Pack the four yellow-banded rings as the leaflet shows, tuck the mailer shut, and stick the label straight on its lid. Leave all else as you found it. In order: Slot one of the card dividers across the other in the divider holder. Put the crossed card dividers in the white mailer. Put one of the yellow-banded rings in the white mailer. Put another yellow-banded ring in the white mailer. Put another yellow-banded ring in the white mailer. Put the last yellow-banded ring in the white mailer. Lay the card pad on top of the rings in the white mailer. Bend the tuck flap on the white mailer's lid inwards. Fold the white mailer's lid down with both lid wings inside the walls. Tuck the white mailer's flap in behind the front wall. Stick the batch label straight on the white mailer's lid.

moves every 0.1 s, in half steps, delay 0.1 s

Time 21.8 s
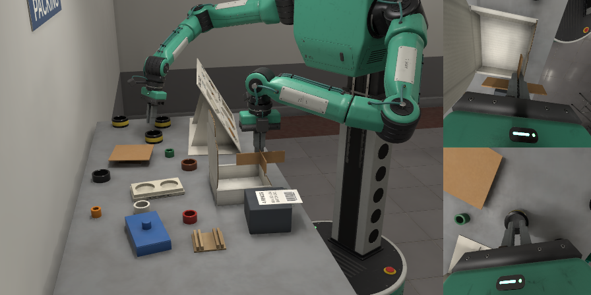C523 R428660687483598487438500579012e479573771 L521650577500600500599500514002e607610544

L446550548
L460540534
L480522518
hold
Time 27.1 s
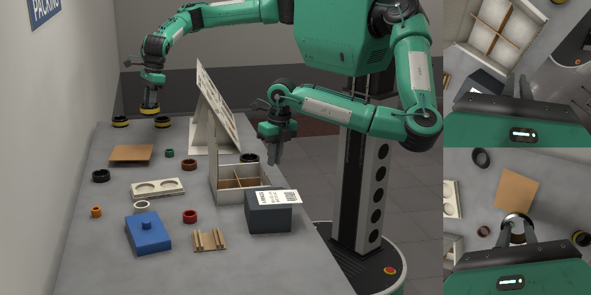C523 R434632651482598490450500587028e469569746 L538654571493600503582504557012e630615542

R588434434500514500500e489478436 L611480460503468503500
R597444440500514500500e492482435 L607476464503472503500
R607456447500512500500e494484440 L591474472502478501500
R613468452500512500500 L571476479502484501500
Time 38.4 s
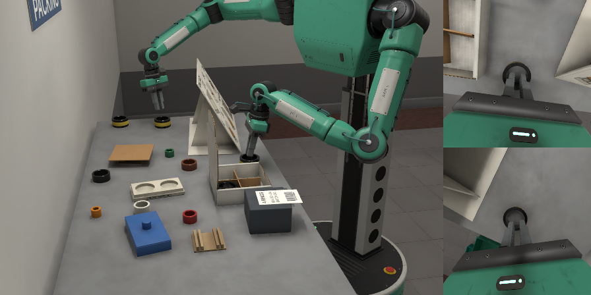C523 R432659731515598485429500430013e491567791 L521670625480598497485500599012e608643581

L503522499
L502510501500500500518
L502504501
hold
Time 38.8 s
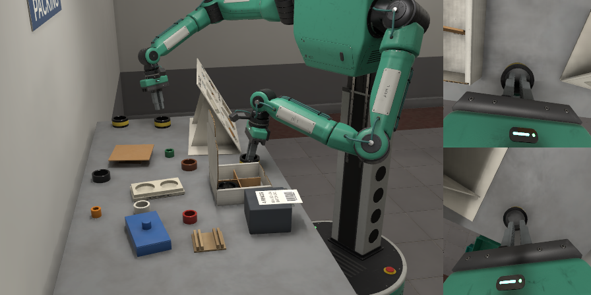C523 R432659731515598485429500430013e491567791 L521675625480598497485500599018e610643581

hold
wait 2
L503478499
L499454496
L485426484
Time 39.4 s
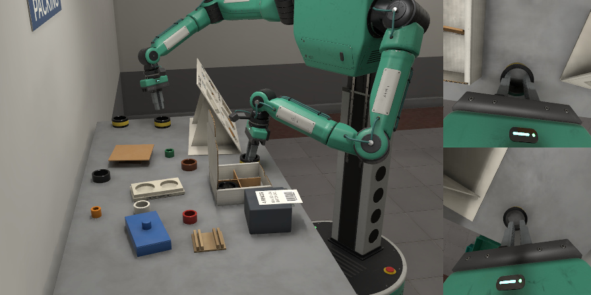C523 R432659731515598485428500430013e491567791 L521674625480598497485500599028e609643581

L469412467
L461412450
L460422434500502500500
L460448417
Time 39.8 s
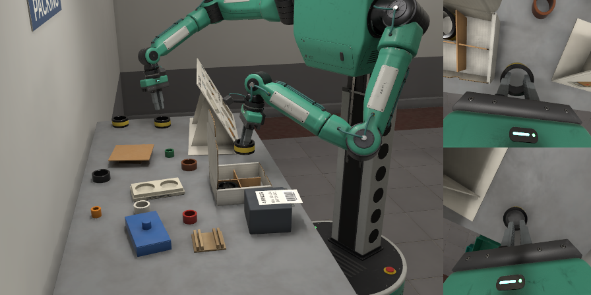C523 R432659731515598485428500430013e491567791 L515657619480598497485500599028e601638578

L460476405
L462510401
L466534407
L469544429
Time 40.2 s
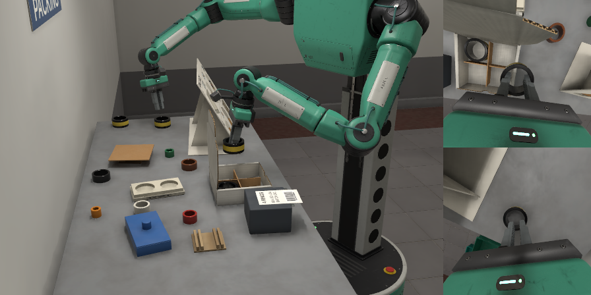C523 R432659731515598485429500430013e491566791 L505652600480598497486500599028e597631570

L475542452
L486526476499502502500
hold
hold
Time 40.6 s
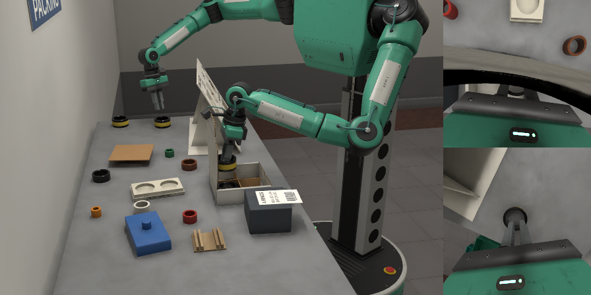C523 R432659731515598485428500430013e492566791 L499661588480598498487500599028e598630568

hold
hold
L498506499
L494514500
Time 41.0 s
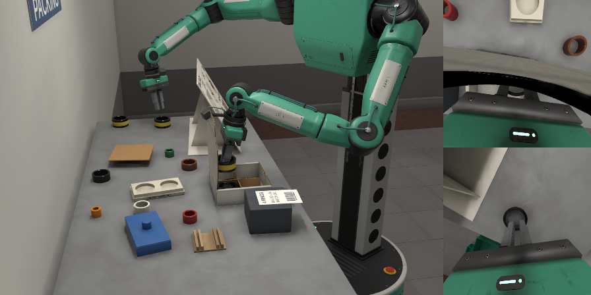C523 R432659731515598485428500430013e492566791 L500661588479598497487500599028e598630568

L496518501
L500520500
L503526499
L503530499
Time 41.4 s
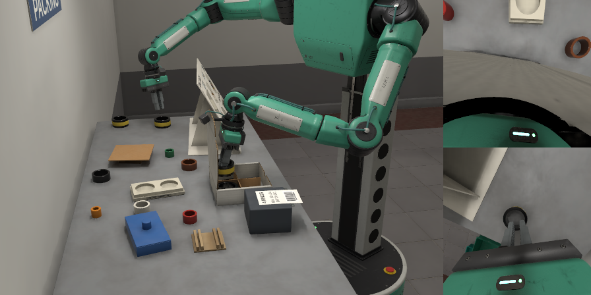C523 R432659731515598485429500430013e491566791 L498665588480598497487500599028e598631569

L503534499e504502501
L503534499
L503526499
L502518501
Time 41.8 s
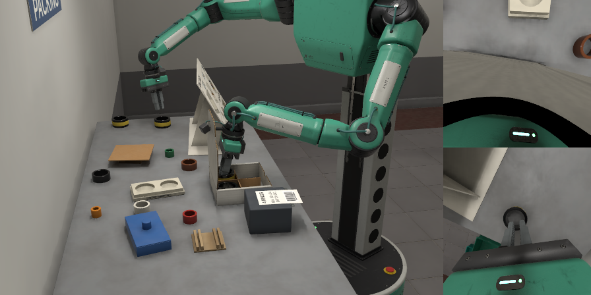C523 R432659731515598485428500430013e491566791 L498672588480598497487500599028e599632570

L502508501
L502504501
hold
L503500499500500500490
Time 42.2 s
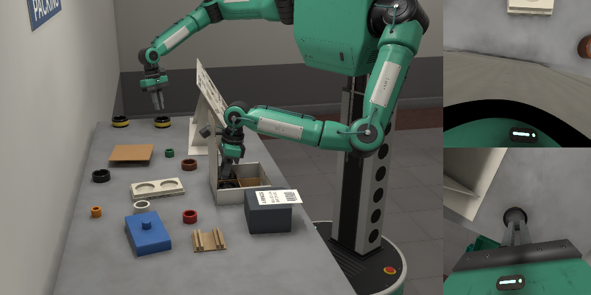C523 R432659731515598485429500430013e491566791 L498675588479598497487500599028e600632570

hold
hold
hold
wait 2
R511510500
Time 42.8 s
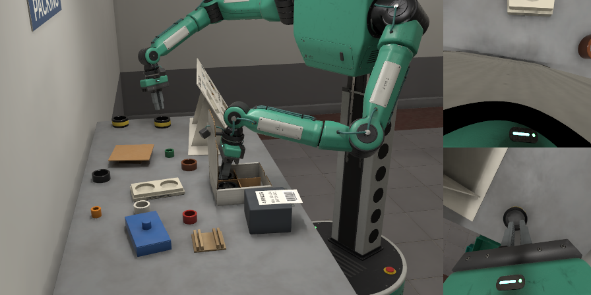C523 R432659731515598485429500430013e491566791 L498675588480598497487500599018e600632570

R519526501
R517540500
R509546499
R503544499
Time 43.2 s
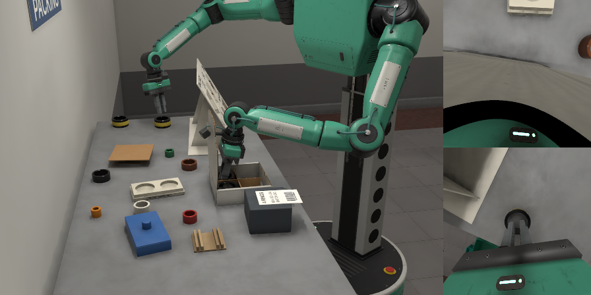C523 R434665731515598485429500430013e491568791 L498675588480598497487500599018e600632570

R502536501
R502526501
R504514501499500502518
R502506501e491498490
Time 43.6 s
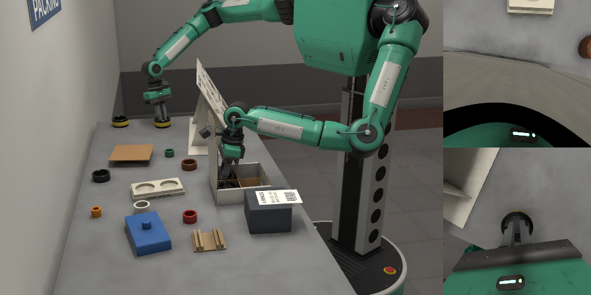C523 R435673730515598485429500430013e490571788 L498675588480598497487500599018e600632570

Re491498490
hold
hold
hold
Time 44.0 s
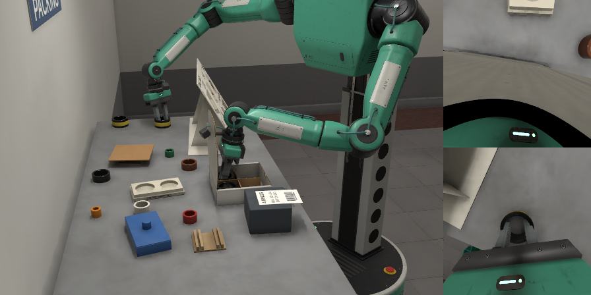C523 R434674731514598485429500430029e489570788 L498675588480598497487500599018e600632570

R504476501502500501500 L504474501502500501497
R503454492 L504448501
R498440452500506500500 L504428499
R495438409500510500500 L510424495
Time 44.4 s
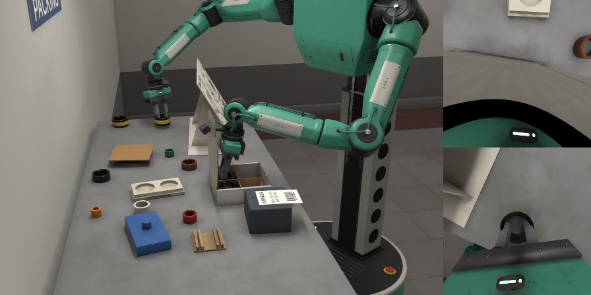C523 R434670730514598485428500430029e490569789 L498670588479598498487499599015e599631569

R493436387500512500500 L539438469
R497438386500514500500 L572458443
R503436386500514500500 L591466427
R507434388500516500500e462496441 L588468422
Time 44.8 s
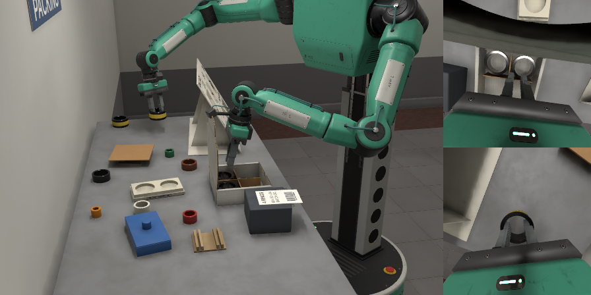C523 R433657709513598484423500437029e485569782 L506657582479598498487499599015e604629563

R509436388500516500500 L580468414
R513438388500518500500 L571468411
R519440390500520500500 L558462404
R527440391500520500500 L548456403
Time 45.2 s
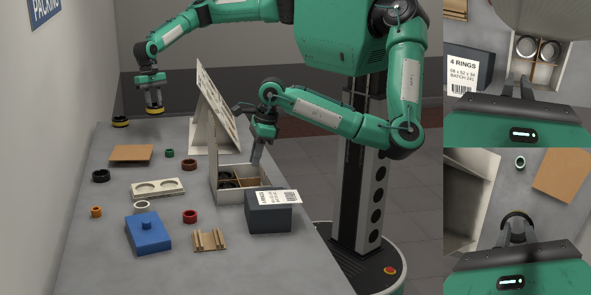C523 R434644685511598483415500447029e477568771 L522650564479598498487499599015e621625552

R535440392500520500500e471484434 L538440407
R543440394500522500500 L530422417
R550442397499526502500 L528406440e509440457
R557448402499528502500 L531394462e517410442
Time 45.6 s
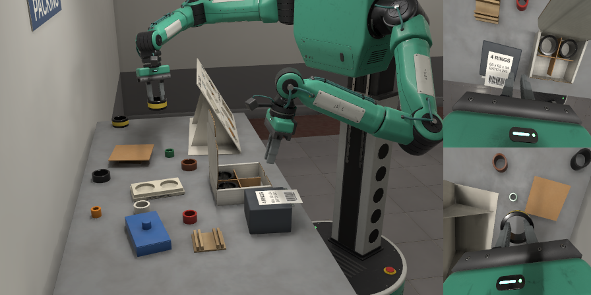C523 R440632661508598481408500461029e471565757 L530638545479598498487499599015e628617544

R568452408500530500500 L537388481e525398439
R577456413500530500500 L541388492e527392444
R587462419500532500500 L544388503e530394453
R594468424500534500500 L546392508500500500500e530402464
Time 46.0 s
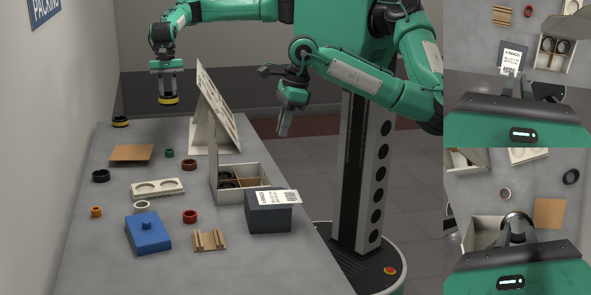C523 R454622641504598480402500482029e468562744 L537615539479598498487499599015e634597532

R601476433500536500500 L543410511e529416474
R605484440500538500500 L533430510e516442485
R607492446500540500500 L519460507e505472493
R610500451500542500500
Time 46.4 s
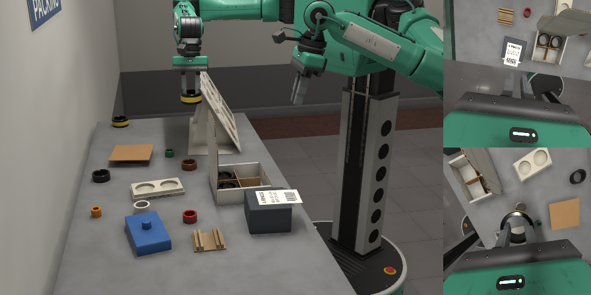C523 R475617625498598480400500508029e466559729 L546596541479598497487500599015e640579526

R610510455498542499500
R609520459498544499500
R606528460500546500500
R602536461500548500500
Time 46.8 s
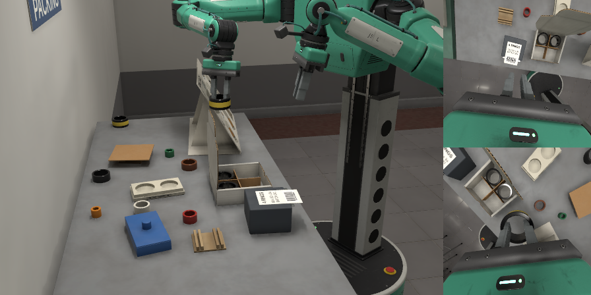C523 R498619614492598481408500538029e467561711 L546594541479598498487499599015e641578525

R594546458499550502500
R583556454499550502500
R569562446498552499500e546546402
R554570439498552499500e553550409
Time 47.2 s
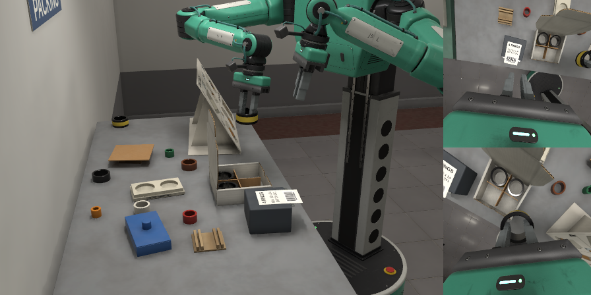C523 R518629604485598486427499569029e473568688 L546594541479598498487499599015e641578525

R534574431498552499500e556554418
R517578425498550499500
R496576418497548501500
R484572415497542501500
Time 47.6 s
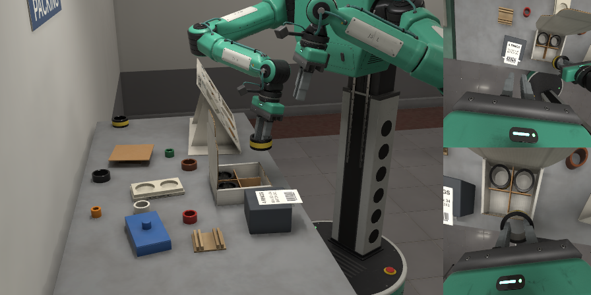C523 R526647587481598493463499593029e488582666 L546594541479598498487499599015e640578525

R476558427497534501500
R476542444497526501500
R483522470498514499500
R493506491498504499500 L501496504
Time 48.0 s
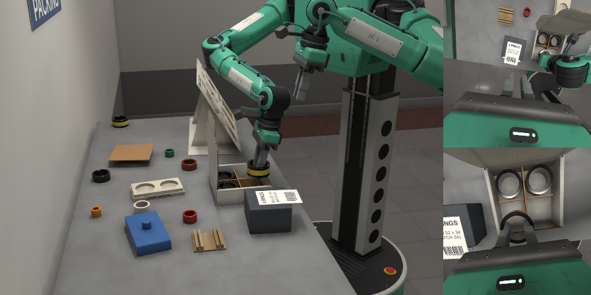C523 R522659573479598498484499599029e497588659 L546594540479598498487499599015e640578525

hold
hold
hold
hold
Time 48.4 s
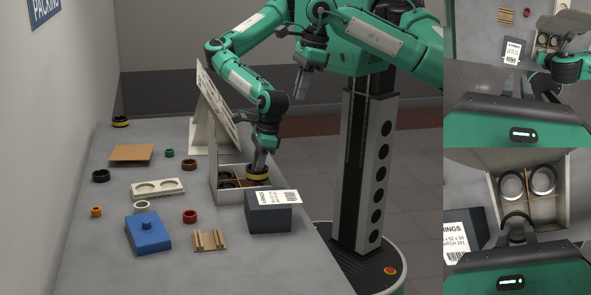C523 R522660572479598497486500599029e498588658 L546594541479598498487499599015e640578525

R497498503 L501498504
R496498505
hold
R501496504
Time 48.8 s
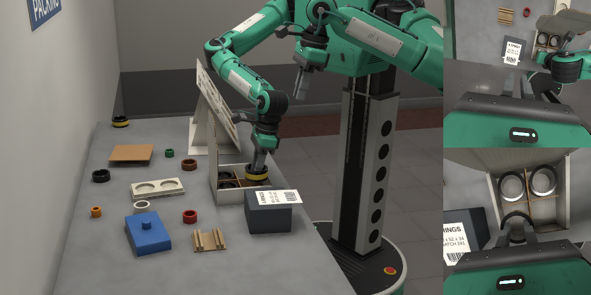C523 R521660572479598497486500599029e497588659 L546594541479598498487499599015e640578525

Re501494496
hold
hold
hold
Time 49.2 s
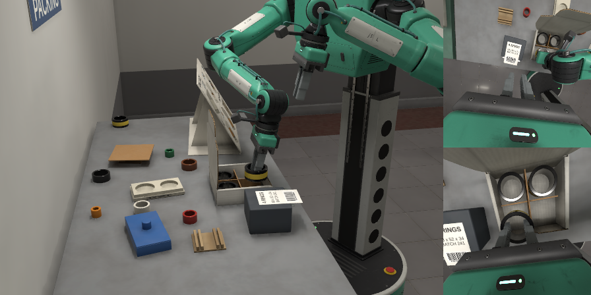C523 R521660572479598497486500599029e497587658 L546594541479598498487499599015e640578525

R491504501
R481510499
R485516501
R496520501
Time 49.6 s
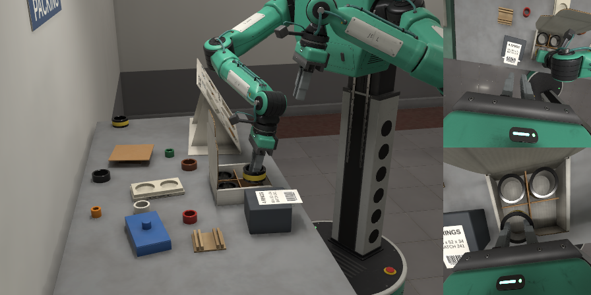C523 R519661572479598497486500599029e497588659 L546594541479598498487499599015e640578525

R501526503
R501530503
R499532502
R499532502
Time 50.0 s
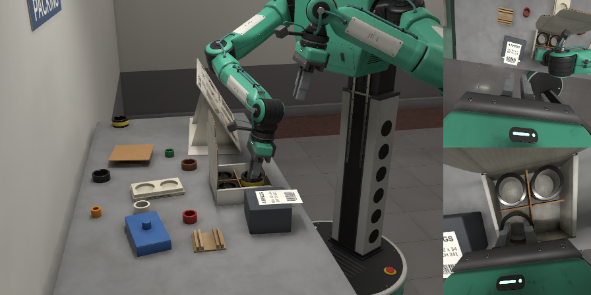C523 R518667572479598498486499599029e499591659 L546594541479598498487499599015e640578525

R497526501
R495518502
R497510503e504500495
R499504504
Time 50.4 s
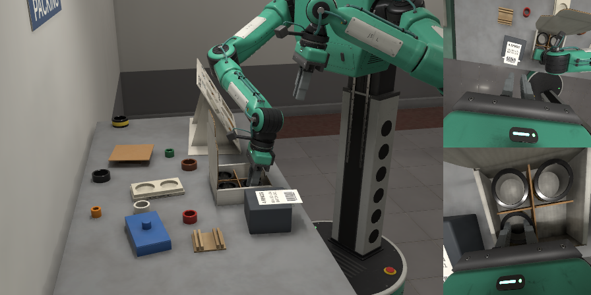C523 R518673572479598498486499599029e500595659 L546594541479598498487499599015e640578525

R499500502
hold
R499500502500500500490
hold
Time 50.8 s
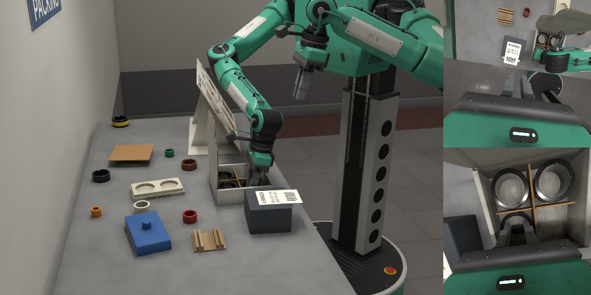C523 R518674572479598497486500599029e500594658 L546594541479598498487499599015e640578525

hold
hold
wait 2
R501472504500500500497
R499446504
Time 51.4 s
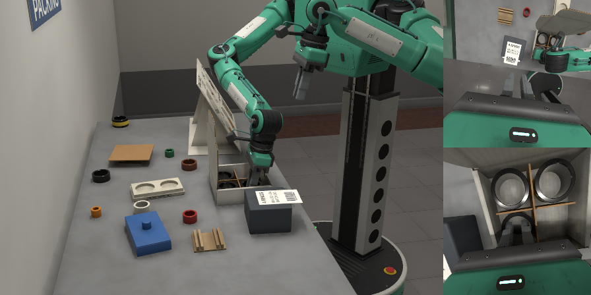C523 R517674572479598497486500599019e500594658 L546594541479598498487499599015e640578525

R499428502
R500420506500498500500
R493408530500488500500e461452520
R485400554500476500500e439438544
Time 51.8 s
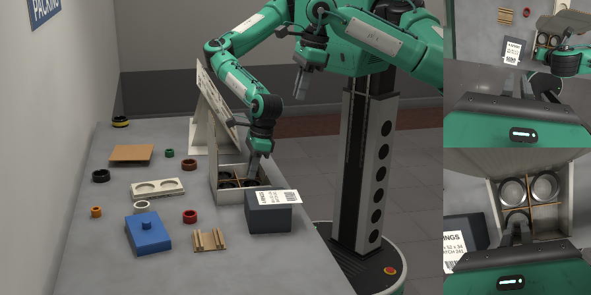C523 R517660572479598497485500599016e496588659 L546594541479598498487499599015e640578525

R475400570500470500500
R466406575503468499500
R457414578503468499500
R450422580501468498500
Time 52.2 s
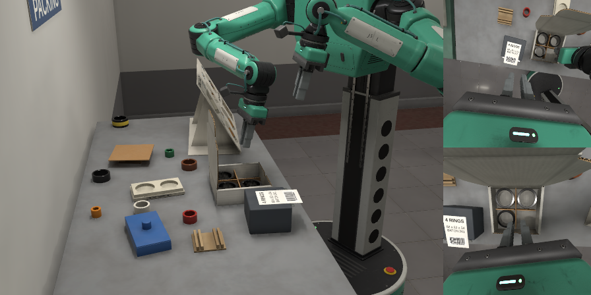C523 R512640585480598493466500594016e483576672 L546594541479598498487499599015e640578525

R439432584502470501500e449458594
R430442585502470501500e455460599
R424454585501472498500e461468607
R419462587501474498497e467474614
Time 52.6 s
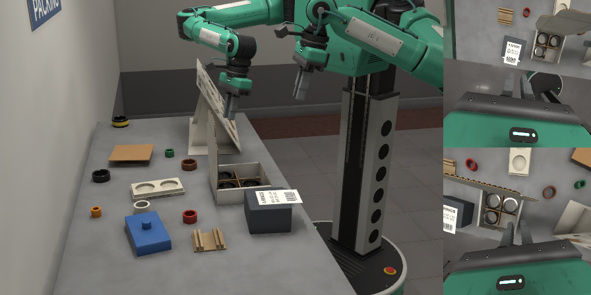C523 R498624604482598488443500582016e469565699 L546594541479598498487499599015e641578525

R415472586501476498500e477482611
R413478585500476500500e484486613
R413488585500478500500e492496610
R411496587502480501500e498496604
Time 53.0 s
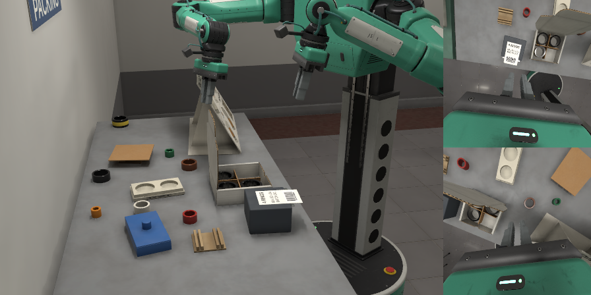C523 R482619619485598485430500572013e466562717 L546594541479598498487499599015e641578525

R412502585502482501500e504500599
R410506584500484500500e509504591
R412512583501484498500e513504588
R412516585500484500500e515502576
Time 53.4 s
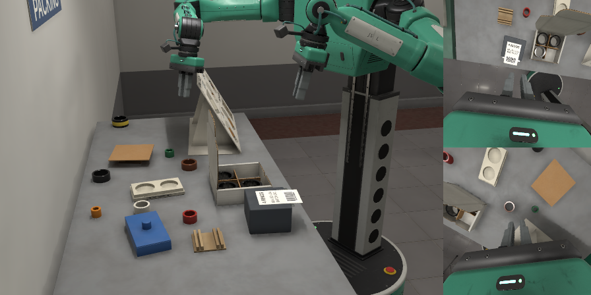C523 R463619637487598484421500561013e467562740 L546594541479598498487499599015e641578525

R412518583500486500500
R412522583500488500500
R416526584500488500500
R416528584499488502500
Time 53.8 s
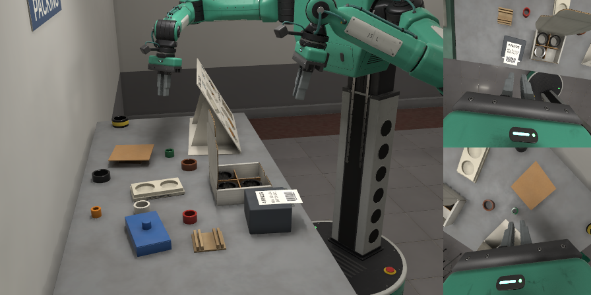C523 R444623655490598482415500553013e471563756 L546594541479598498487499599015e640578525

R418530585499490502500e515502540
R422534586500492500500
R423536587500492500500
R425538590500492500500
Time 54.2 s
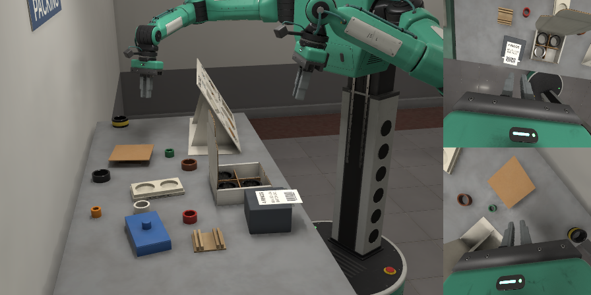C523 R426630674491598481411500546013e475564766 L546594541479598498487499599015e640578525

R427538590499492502500
R430540592499494502500e507512511
R432542592501496503500e503512503
R436544594501496503500e499514497
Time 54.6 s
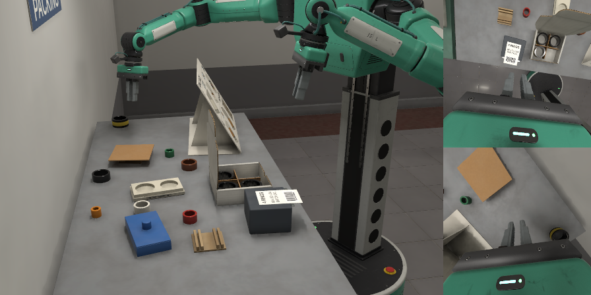C523 R410639693492598481409501540013e477567771 L546594541479598498487499599015e640578525

R440546595500496500500e501516496
R443544598500496500500e497520490
R447544600e500522489
R454544598e495524483
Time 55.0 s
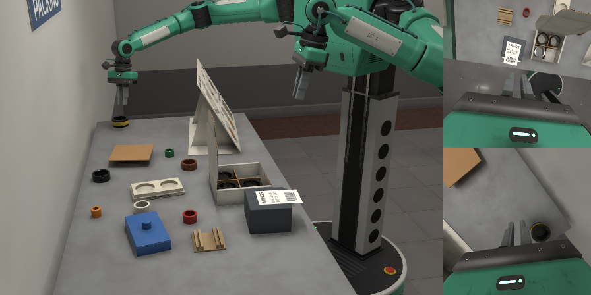C523 R396649714493598481407501537013e478570771 L546594541479598498487499599015e641578525

R465538585
R476528566
R489514536
R498502512
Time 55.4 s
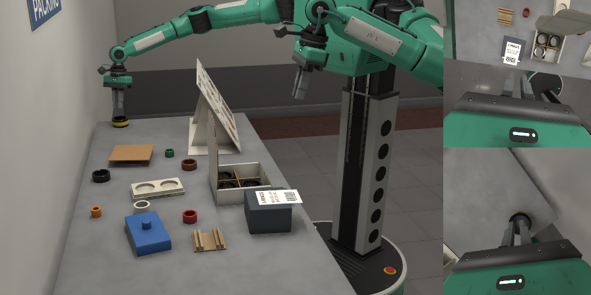C523 R388658733493598481407501537013e477575768 L546594541479598498487499599015e641578525

hold
hold
hold
L502498501
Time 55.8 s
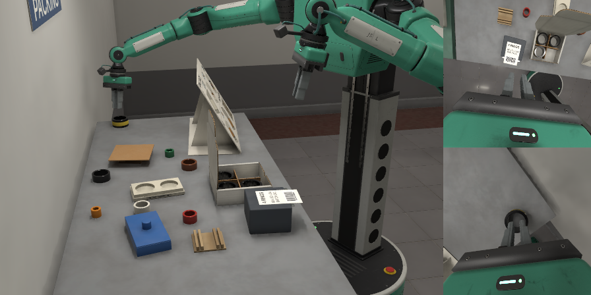C523 R388659734493598481407500537013e477575768 L546594541479598498487499599015e641578525

R505496498
hold
hold
hold
R508514503499498502500
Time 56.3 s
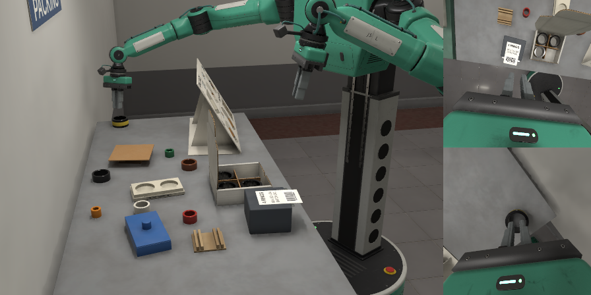C523 R388659734493598481407500537013e478575769 L546594541479598498487499599015e640578525

R509532503
R508544503
R504546499
R503544499
